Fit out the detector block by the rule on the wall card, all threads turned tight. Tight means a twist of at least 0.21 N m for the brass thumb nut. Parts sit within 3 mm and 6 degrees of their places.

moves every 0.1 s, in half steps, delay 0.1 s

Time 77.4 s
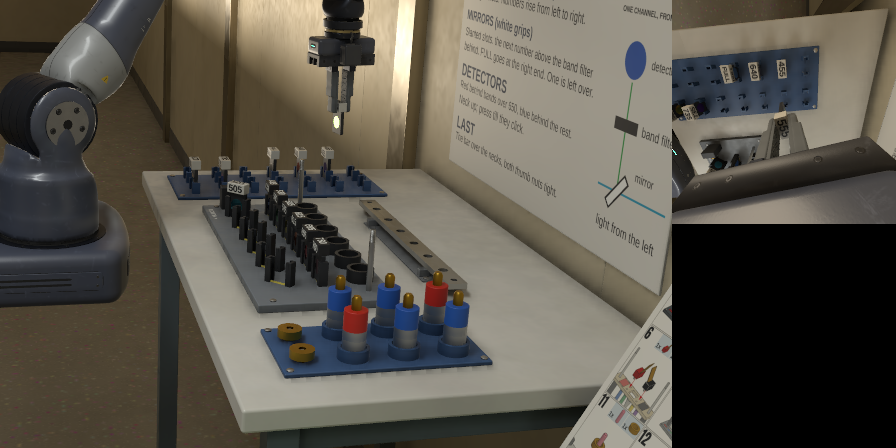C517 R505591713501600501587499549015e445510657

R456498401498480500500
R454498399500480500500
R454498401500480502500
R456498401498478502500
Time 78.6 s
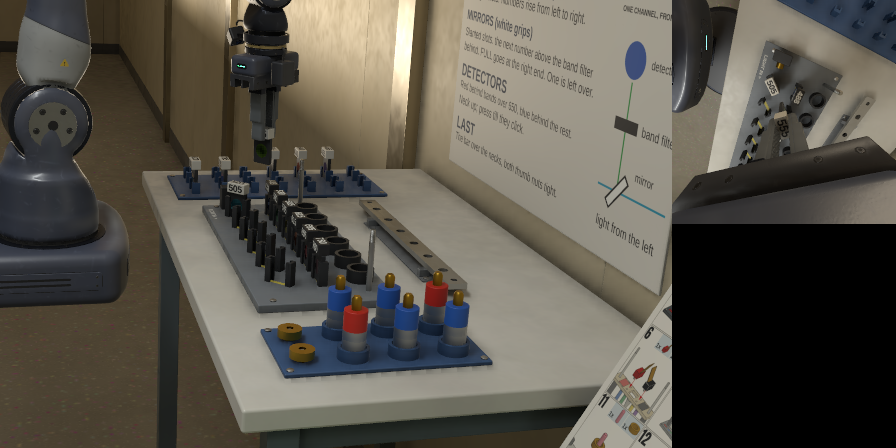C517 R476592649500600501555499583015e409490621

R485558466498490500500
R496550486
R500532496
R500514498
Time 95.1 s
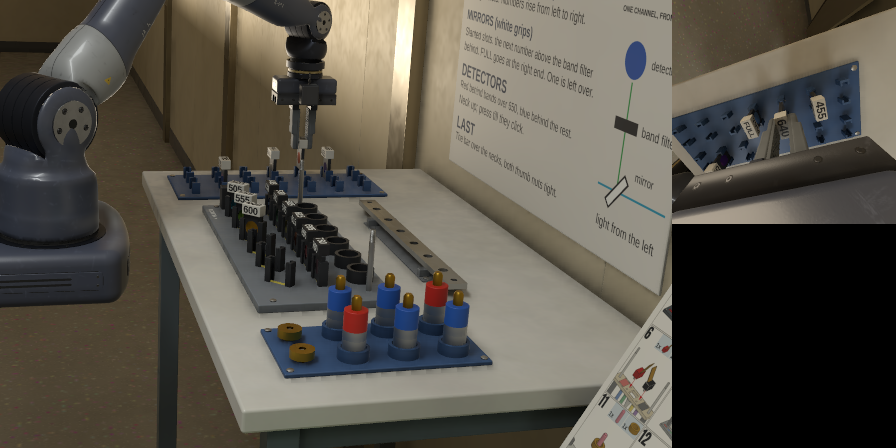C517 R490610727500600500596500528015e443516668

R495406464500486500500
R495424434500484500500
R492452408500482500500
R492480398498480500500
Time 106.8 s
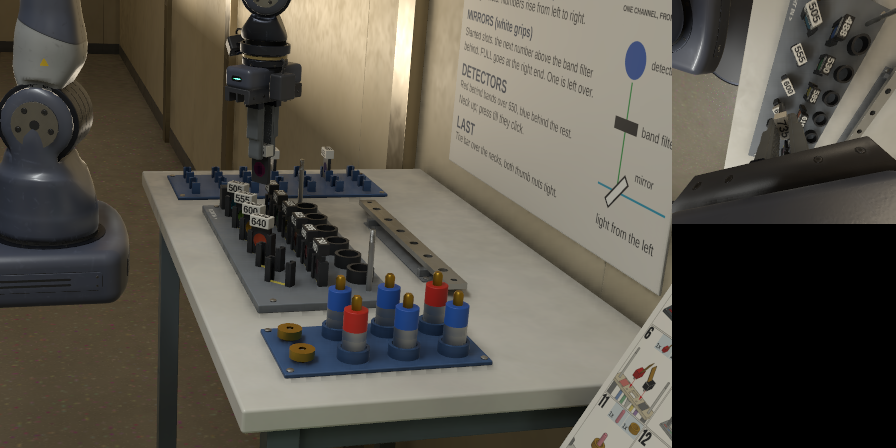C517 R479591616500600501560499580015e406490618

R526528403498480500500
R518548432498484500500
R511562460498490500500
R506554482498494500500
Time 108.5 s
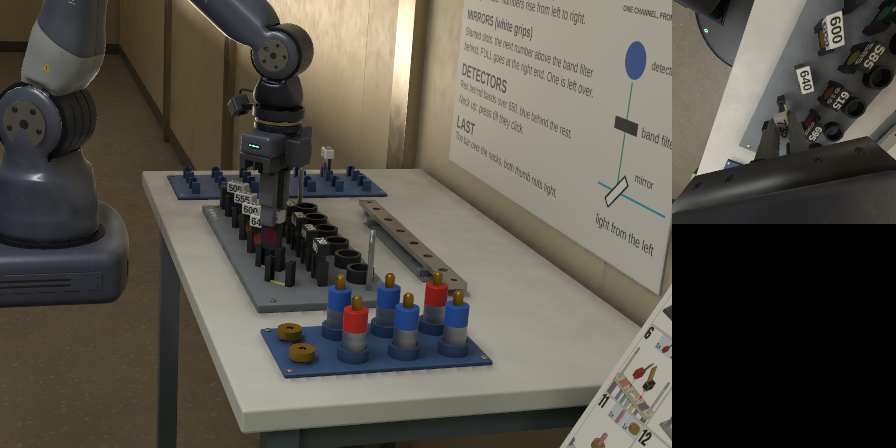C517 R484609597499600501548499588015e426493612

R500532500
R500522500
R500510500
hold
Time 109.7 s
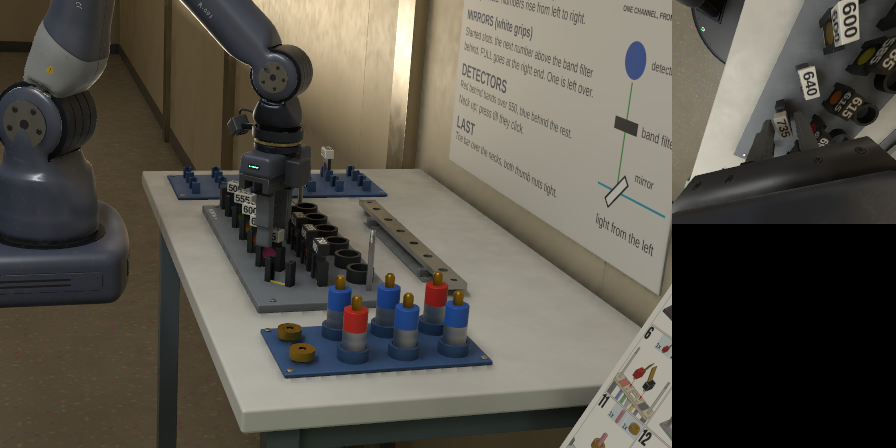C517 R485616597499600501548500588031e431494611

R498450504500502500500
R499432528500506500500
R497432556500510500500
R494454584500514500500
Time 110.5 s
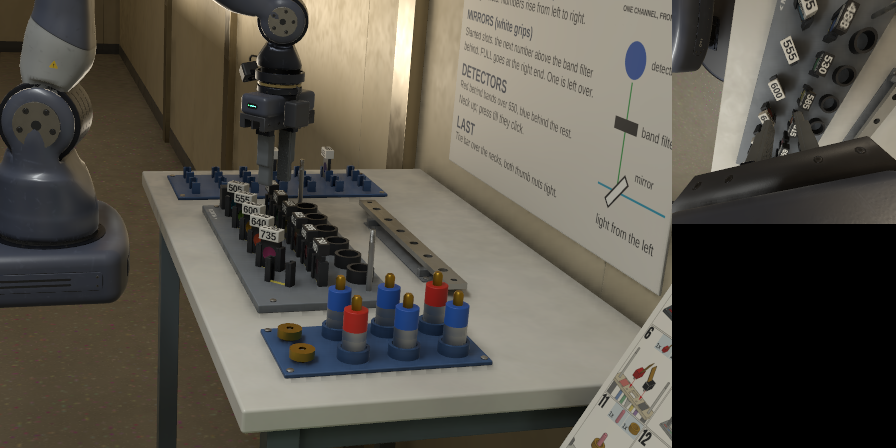C517 R483600624499600500562501579031e417491619

R493502616502520500500
R493500618502520498500
R493500616502520498500
R493502616502522500500
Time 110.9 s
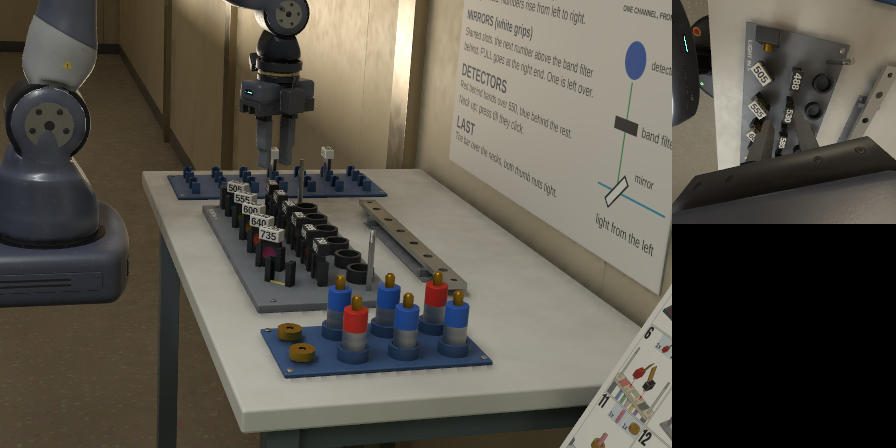C517 R482600649500600500573500568031e419491624

R495502614502522500500
R495500614502520500500
R493500616502520500500
R493502612502520500500
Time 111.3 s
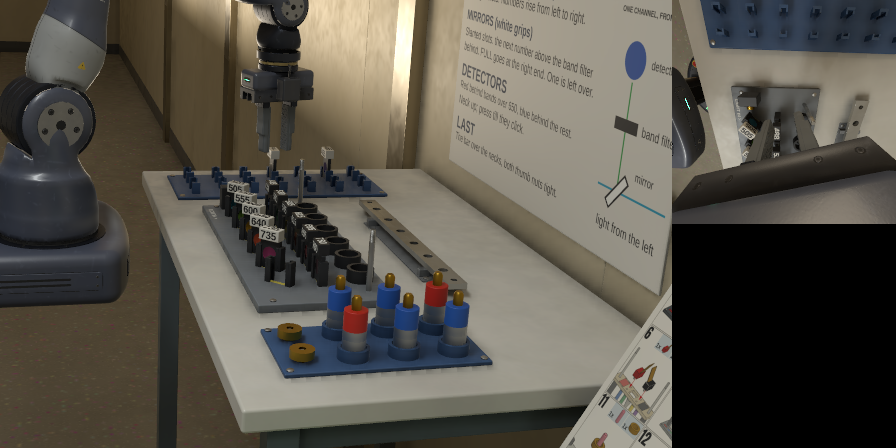C517 R480600674500600500583500556031e424493633

R493502612502520500500
R495500614502520500500
R495500616502522500500
R493502612502520500500
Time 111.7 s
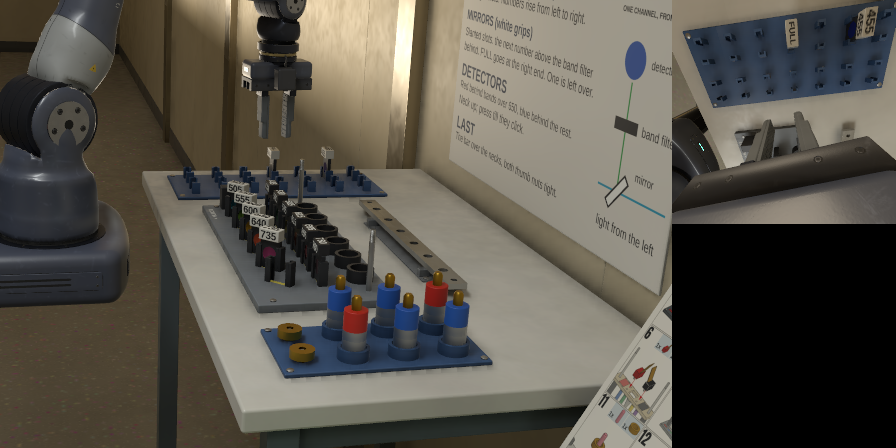C517 R479600699500600500591500542031e429498645

R492506610502520500500
R494522590502516500500
R495538564502512500500
R497538536
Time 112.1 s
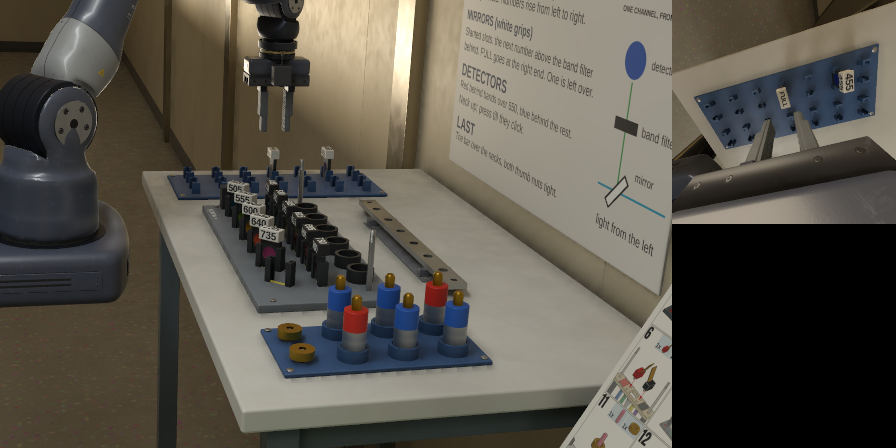C517 R478604720500600500596500530031e433505659

R498530512
R500514500
hold
hold
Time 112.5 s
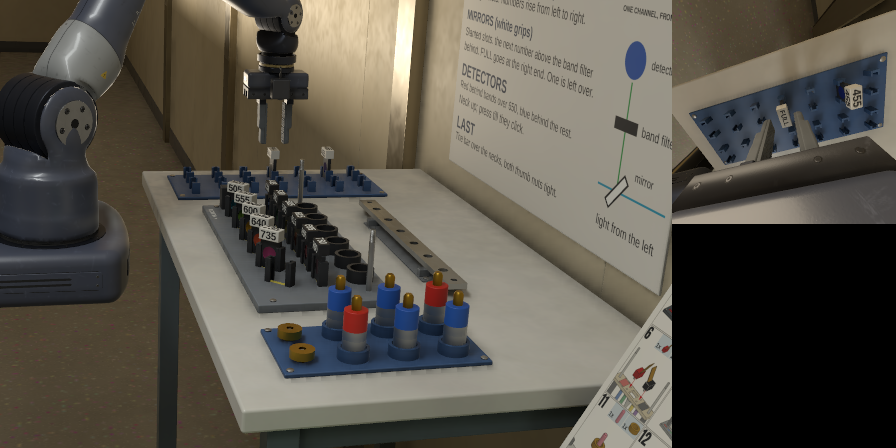C517 R478609724500600500596500528031e435509664

R500498496
hold
R500498496
R500498496
R500498496
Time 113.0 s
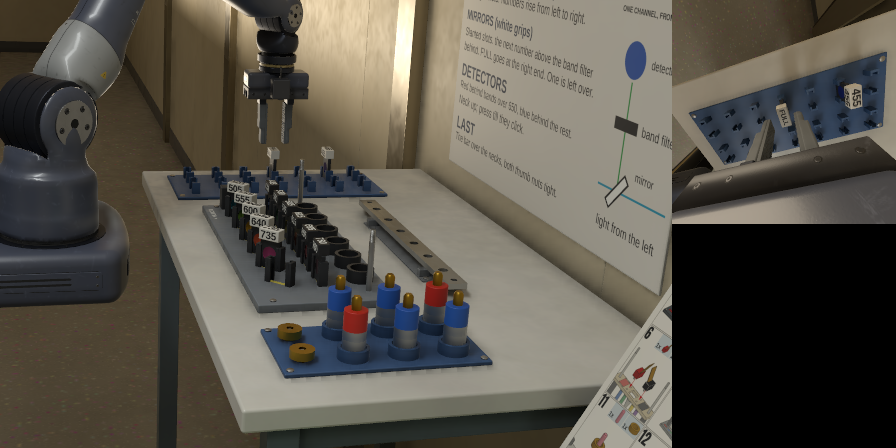C517 R478609723500600500596500528031e435509664

hold
hold
R500514498
R500530500
R498534498498500500500
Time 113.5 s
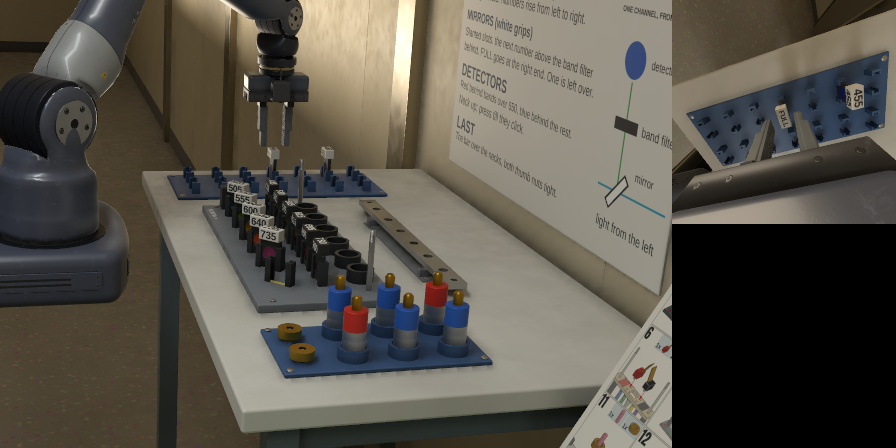C517 R478611723500600500596500528031e435509664

R498528498
R500518498
R500504498
hold
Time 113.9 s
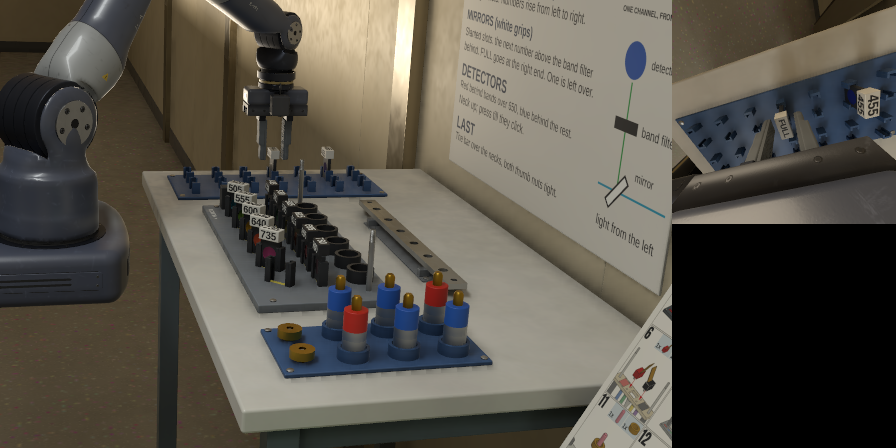C517 R478617723500600499596500528031e437512667

R500498498502500500469
R500498498
hold
hold
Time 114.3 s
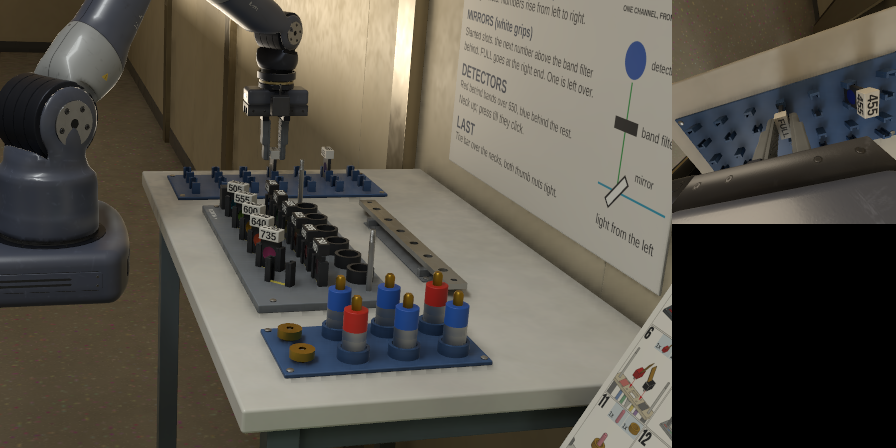C517 R478617723500600500596500528016e437511666

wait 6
R498498500
hold
hold
R500476498
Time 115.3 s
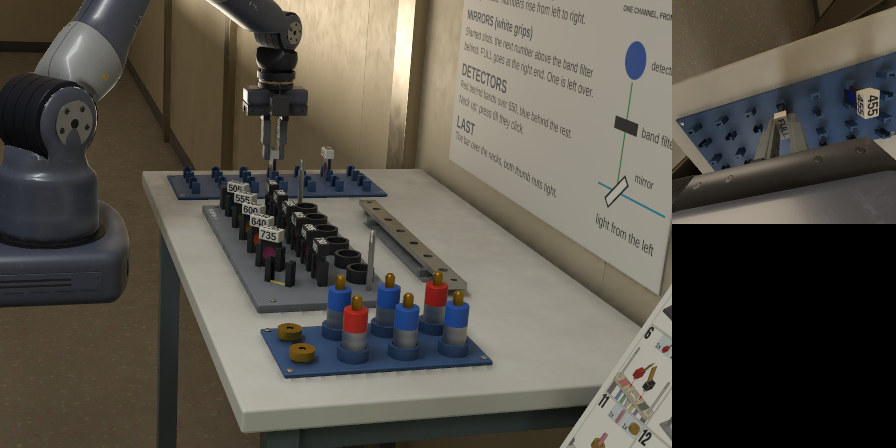C517 R478617724500600500596500528015e437511666

R500450498
R500422496500498500500
R500406488500494500500
R501408462500488500500
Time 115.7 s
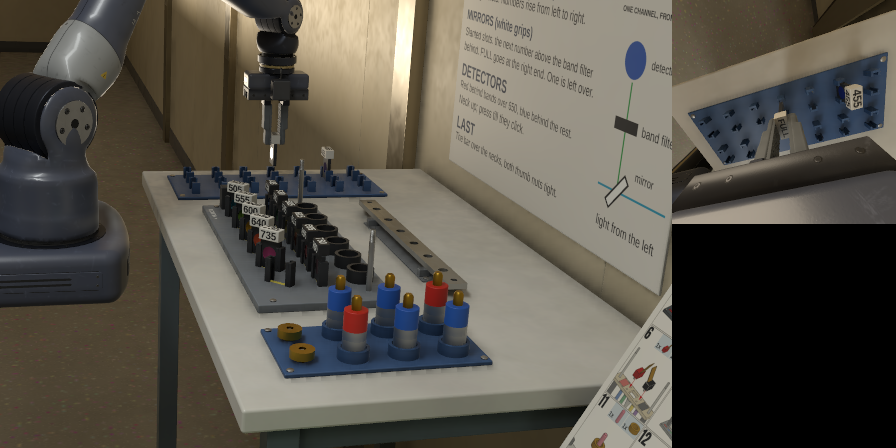C517 R478607724500600500596500529015e435508663

R504424432500486500500
R506454408498484500500
R508484396498484500500
R510496392498484500500
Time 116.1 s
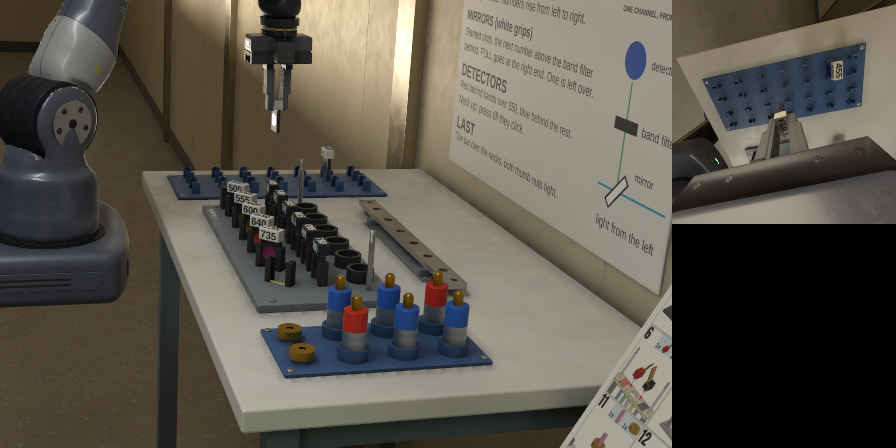C517 R479591711500600500592500538015e429500651

R509498390500484500500
R508498392500484500500
R508498390498484500500
R509500390498484500500
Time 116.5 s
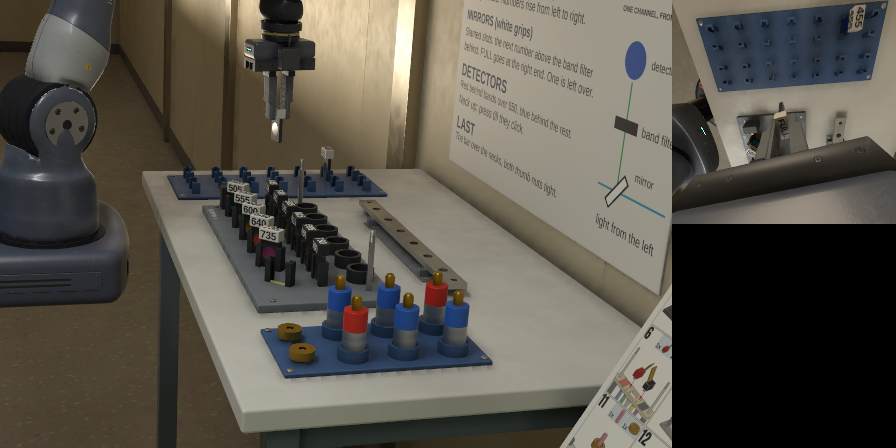C517 R480591687500600501587500549015e424494637

R510500392498484500500
R509498390498484500500
R508498390498484500500
R507500388498484500500
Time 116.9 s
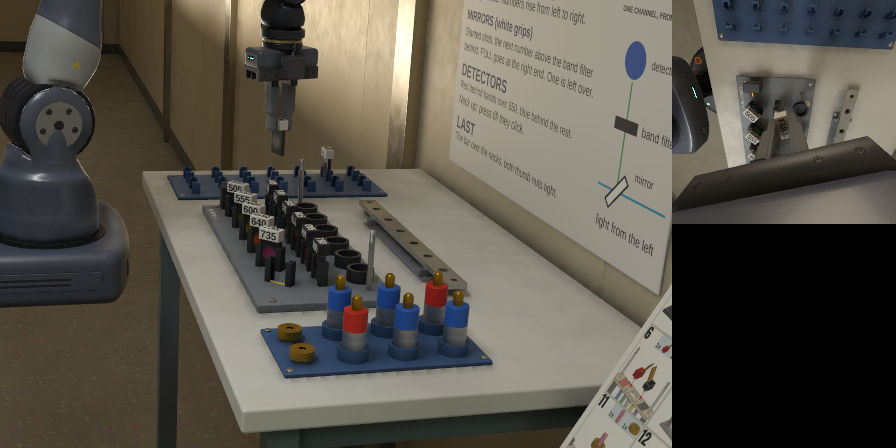C517 R482591664500600500580500560015e418491627

R510500392498486500500
R510498392500486500500
R509500390500484500500
R509500390498484500500
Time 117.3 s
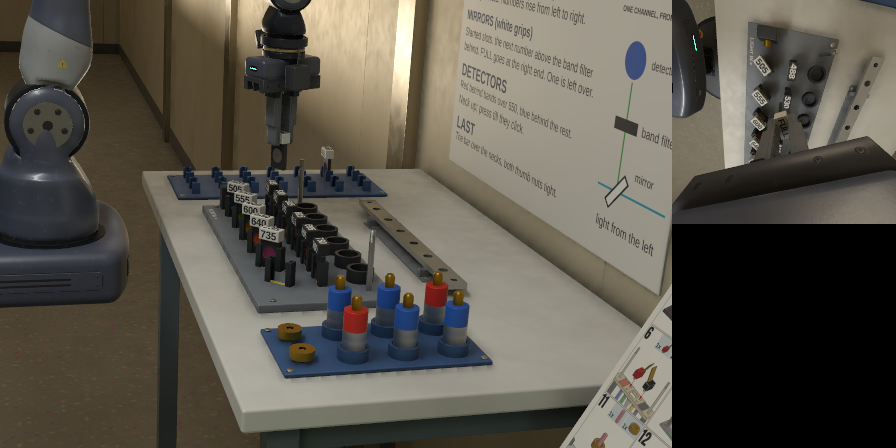C517 R484591640500600501573499569015e414490621

R509500390496484500500
R509500390498484500500
R509500388498484500500
R509500390498484500500
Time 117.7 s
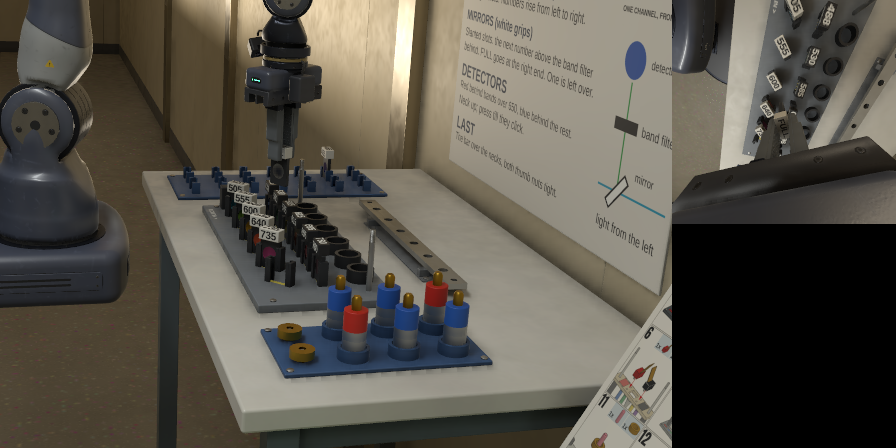C517 R486591617500600501564499577015e413490618

R509502390498484500500
R512512394498484500500
R510526400498484500500
R508546428498488500500
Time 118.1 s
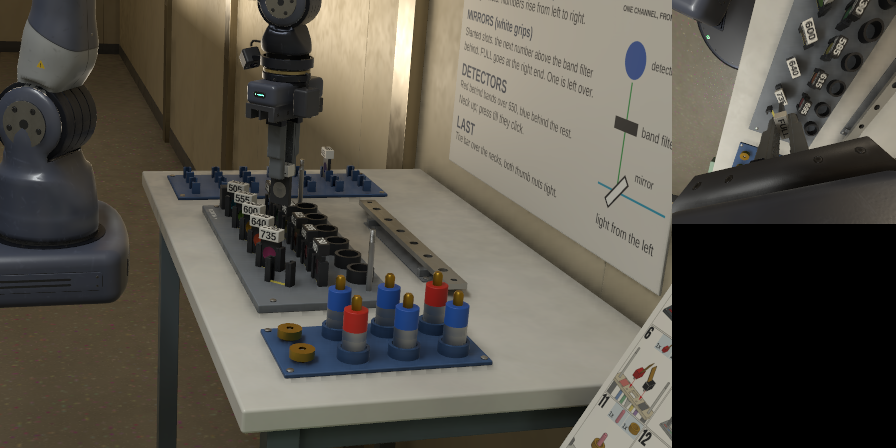C517 R487592594500600501554499584015e418491614

R505560460498492500500
R502552484
R500532496
R500514500
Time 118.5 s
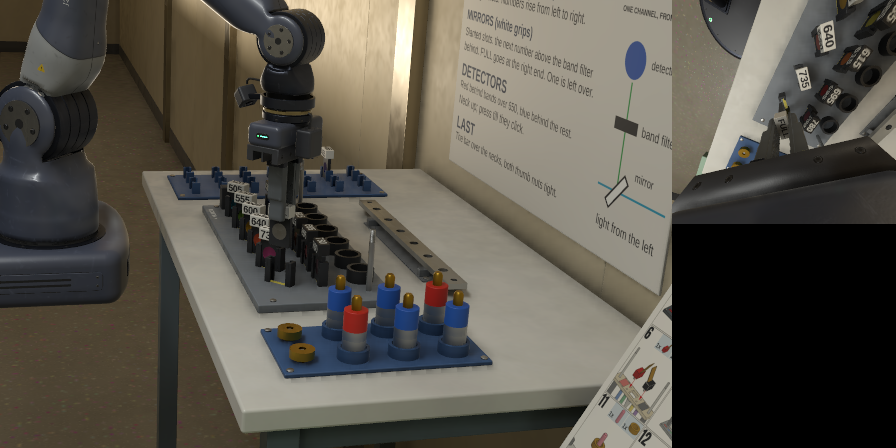C517 R488603583500600501548500588015e427493608

hold
R500500500
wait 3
R500500500
R500500502
hold
hold
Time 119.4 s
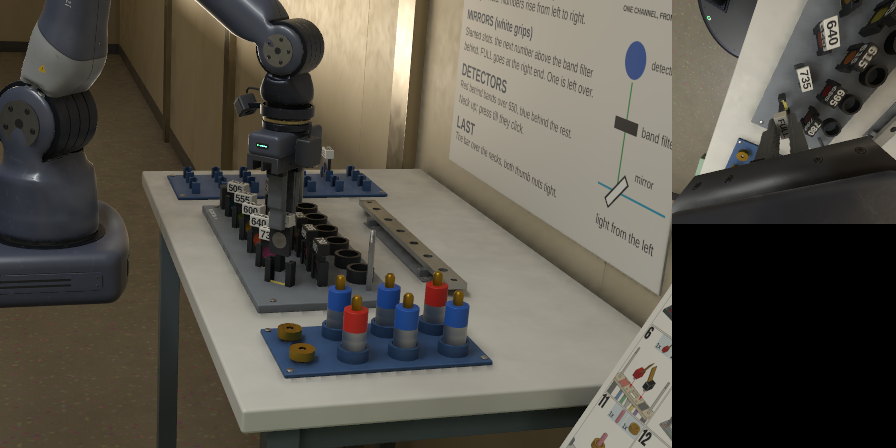C517 R489605583500600500548500588015e428494608

hold
R500502500
R500504502
R500506502
R500506502
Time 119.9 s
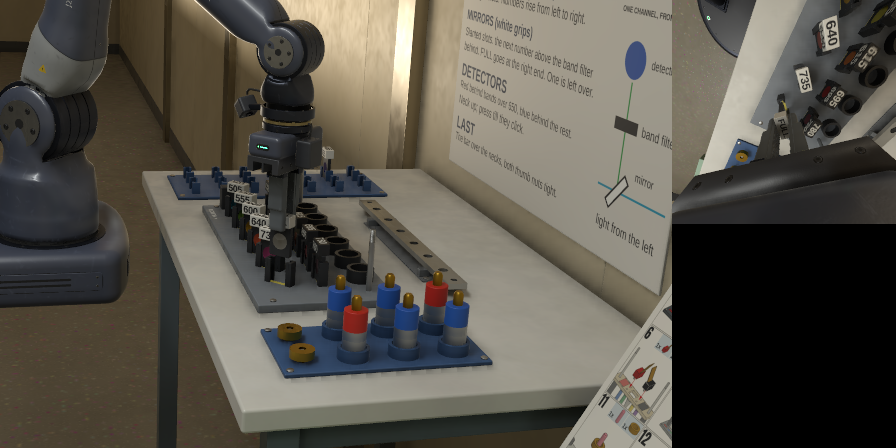C517 R489606583500600500548500588015e428494608

R500508500
R500510500
hold
hold
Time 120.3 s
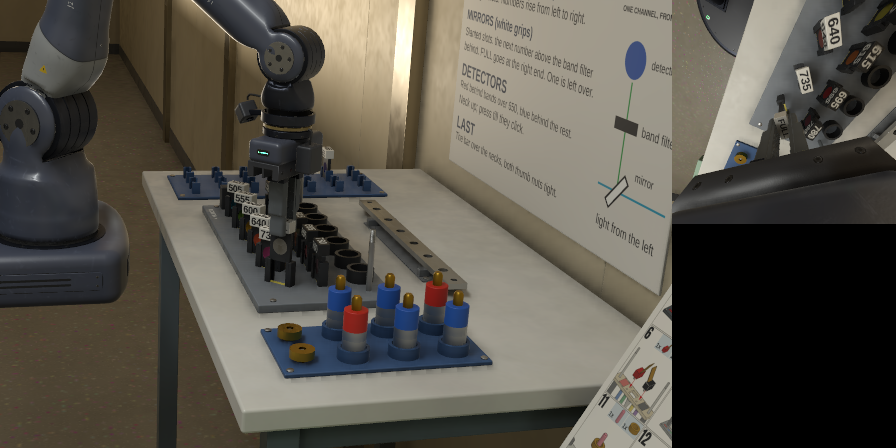C517 R489608583500600500548500588015e430494607

hold
R498520500
R498538502
R500536502
R498524502
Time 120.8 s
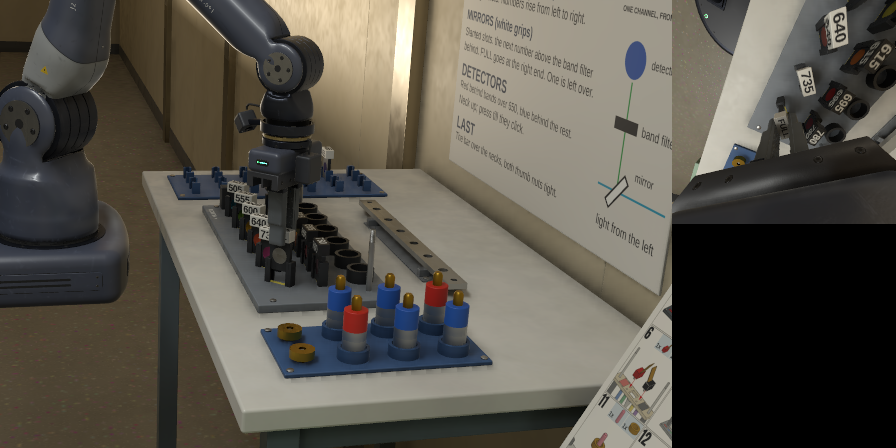C517 R489612583500600500548500588015e432495606

R498512502
hold
hold
R498500502502500500516
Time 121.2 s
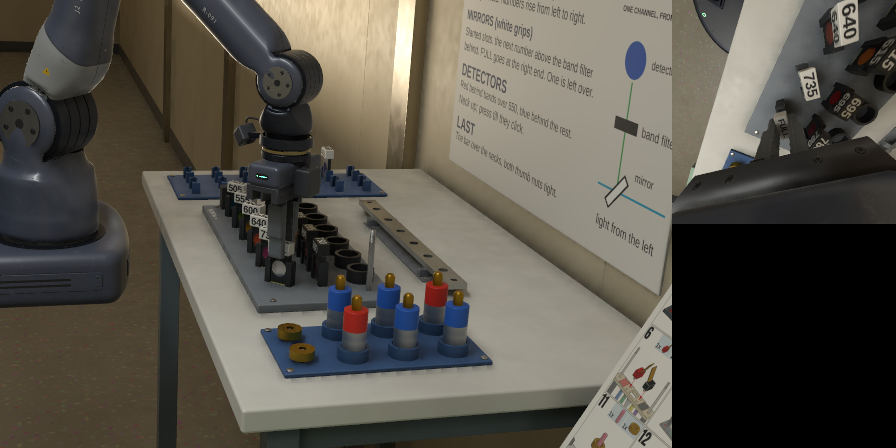C517 R489615583500600500548500588015e434496605

hold
R498500502500500500500
hold
hold
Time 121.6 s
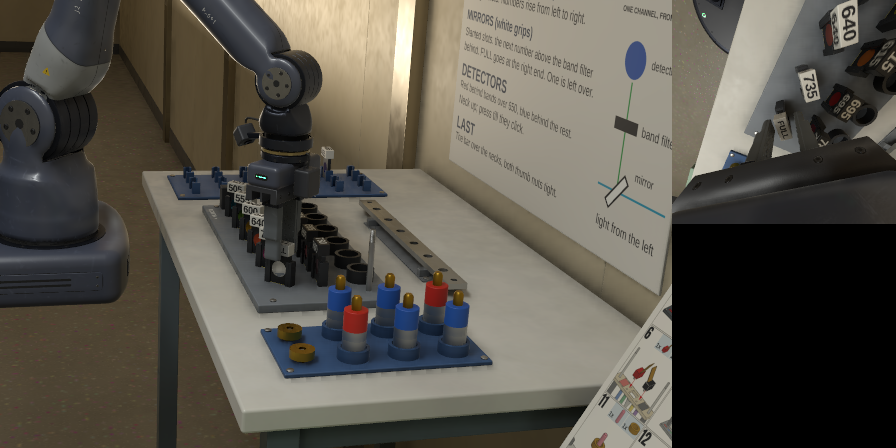C517 R489615584500600500548500588031e434496605

hold
R500480500500500500511
R500458498
R502440494500504500500
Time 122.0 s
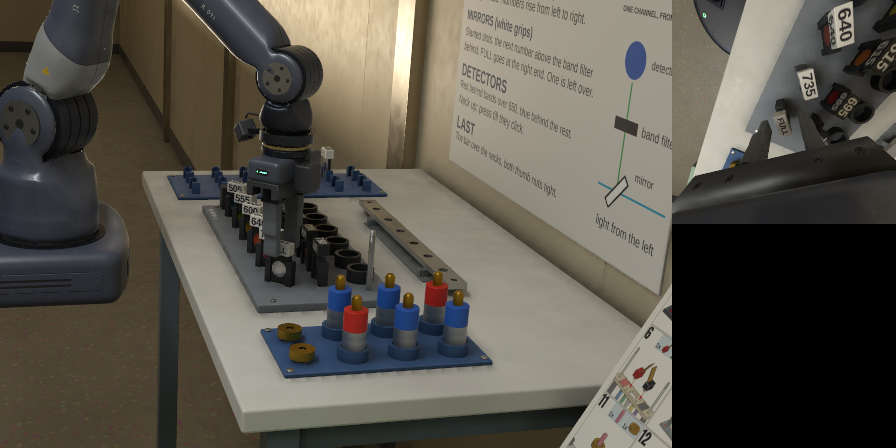C517 R489612584500600500548500588042e433496606

R506436488500510500500
R513448472500522500500
R521470456500532500500
R527486445500534500500
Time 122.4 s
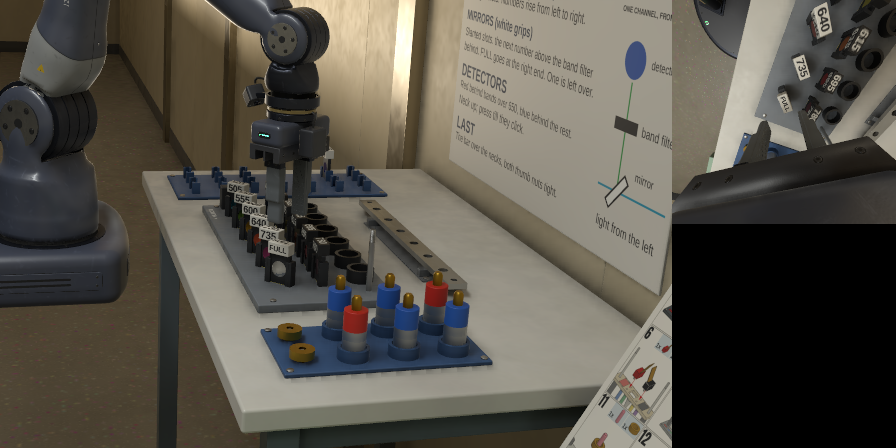C517 R491601579500600500558500581042e427494608

R529496443500534500500
R529500441500536500500
R529500443500536500500
R529500443500536500500
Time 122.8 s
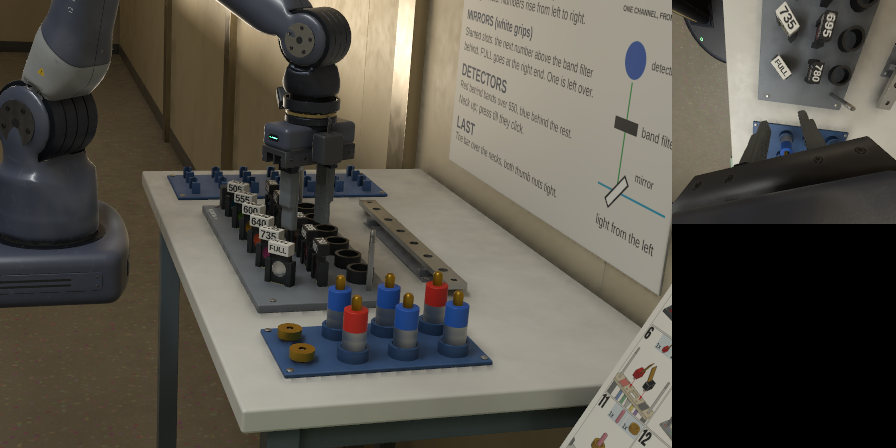C517 R497600567500600500578500563042e433497602

R529500443500534500500
R527500443500534500500
R527502445500534500500
R525510447498530500500
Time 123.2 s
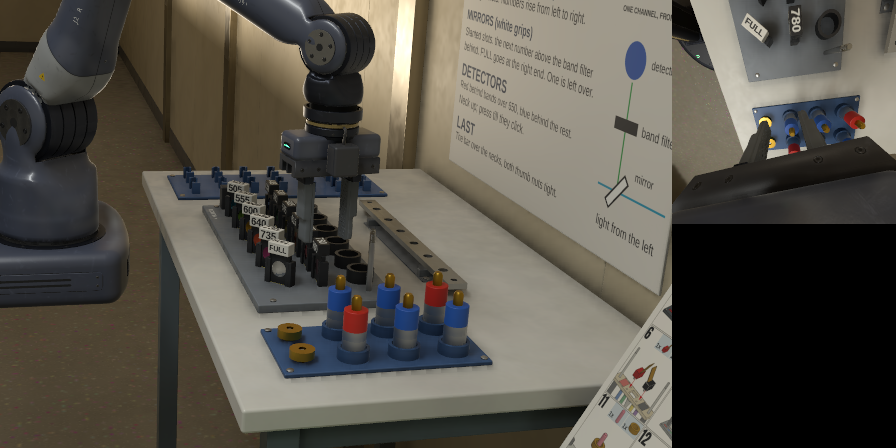C517 R504600554500600501592500540042e440501595

R523518455498522500500
R515520472500512498500
R506520488
R500510498
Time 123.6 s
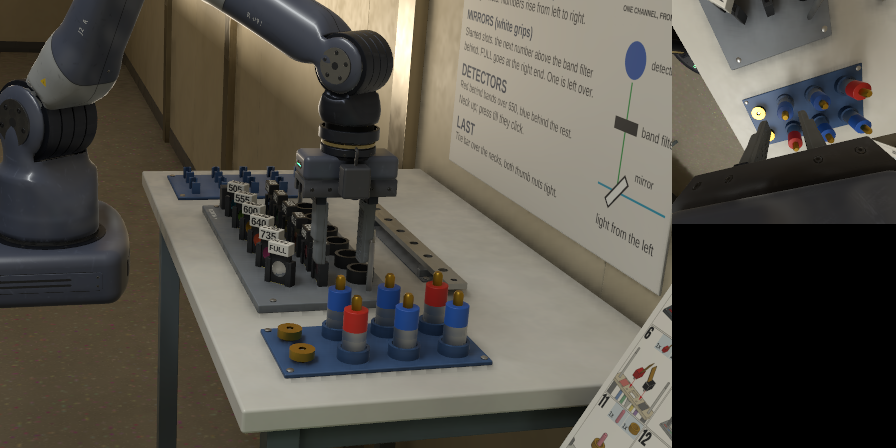C517 R508604546500600501596500527042e446506588

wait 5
R498498502
hold
hold
hold
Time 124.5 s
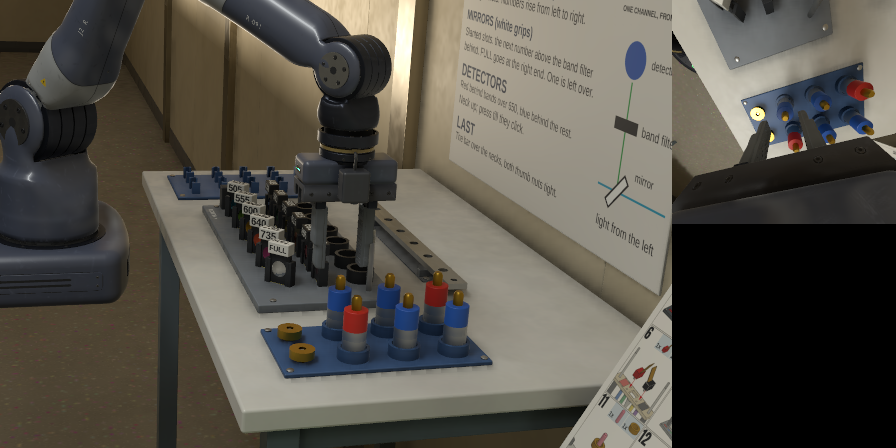C517 R508604546500600501596500527042e446507588

R502516498498500500500
R502532498
R502546500
R500552500
R498544500
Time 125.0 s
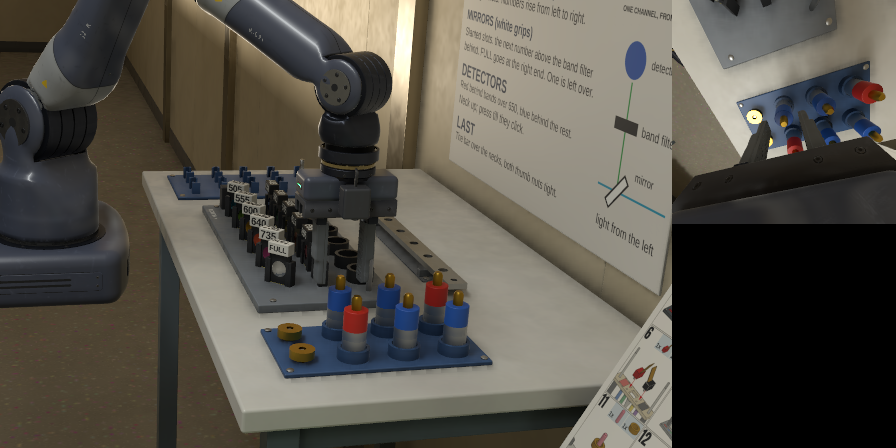C517 R508611546500600500596500527042e449509587

R498528500
R498514500
hold
hold
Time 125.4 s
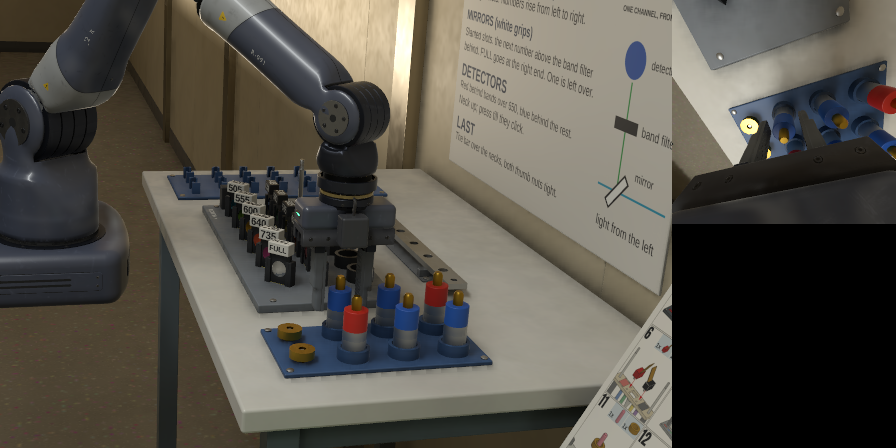C517 R508618545500600500596500527042e451511585

R500498500500498500460
R500498500500498500460
R498498502500500500462
R498498502
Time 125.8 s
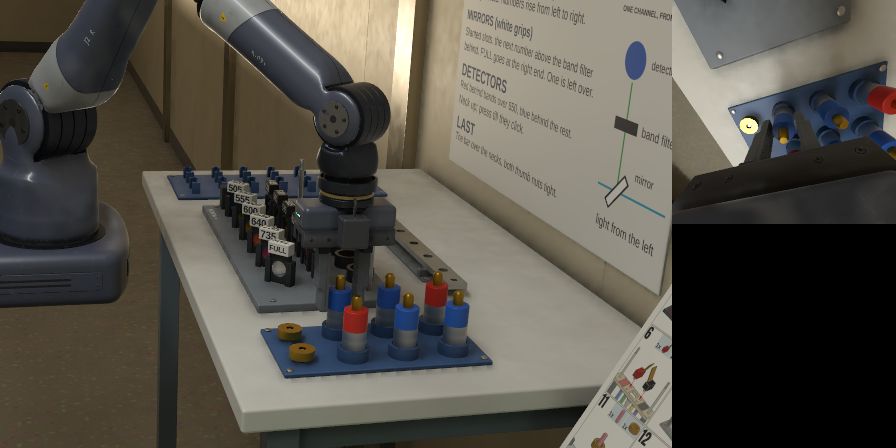C517 R508618545500600500596500528029e451511585

hold
hold
R500474500
R498446500
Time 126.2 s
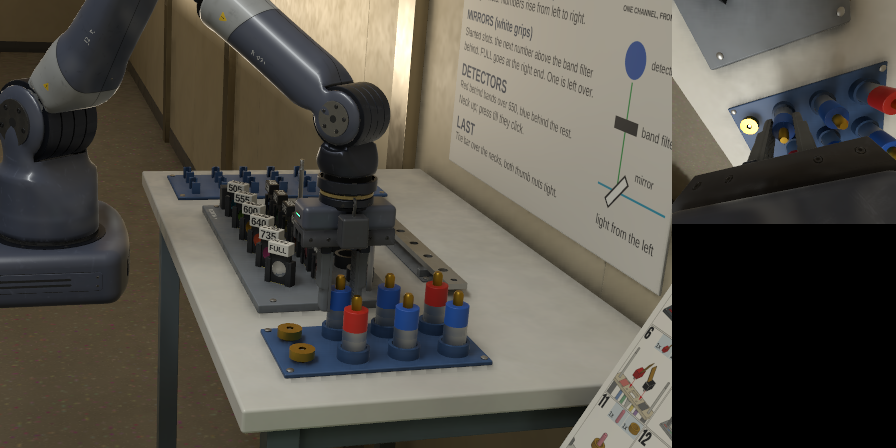C517 R508617545500600500596500528027e451511585

R498416500
R498398506
R495402532
R491424564
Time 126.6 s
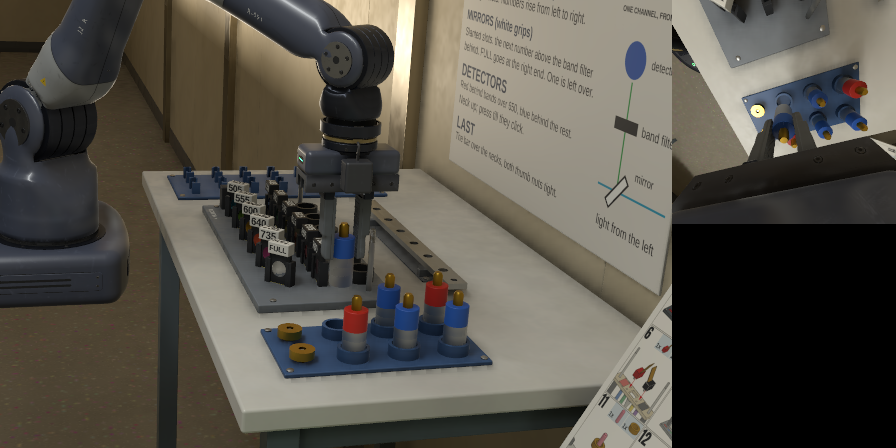C517 R508599547500600500596500528027e446506589

R488460590
R486486606
R487498614
R487498616
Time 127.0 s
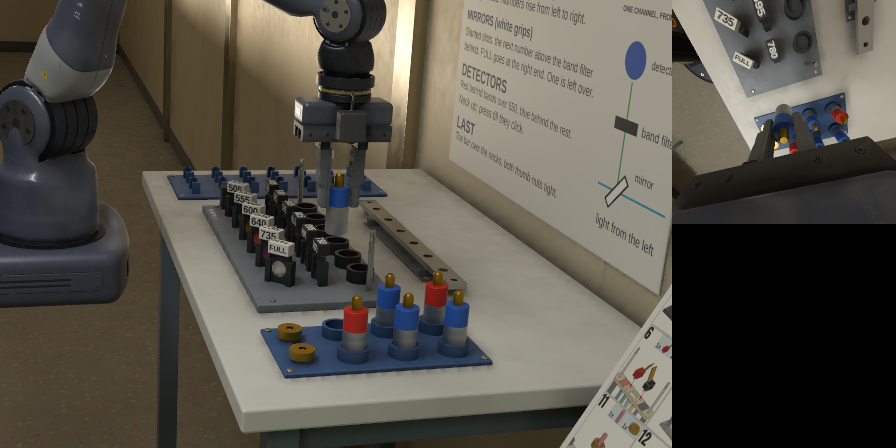C517 R506591567500600499596500528027e438499600

R485498614
R485500614
R487500614
R487498612
